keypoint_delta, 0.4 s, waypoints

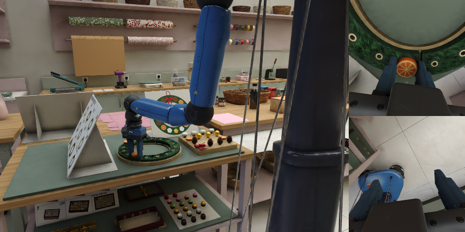R 709 255 1303, 0 100 0, 100 0 9, 94. L -176 411 991, 0 100 1, 90 0 -43, 35. Base. Camera 466, 0 24 97, 100 1 0

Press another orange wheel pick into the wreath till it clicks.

R501500500 L501500500510500495490500504 B500500500
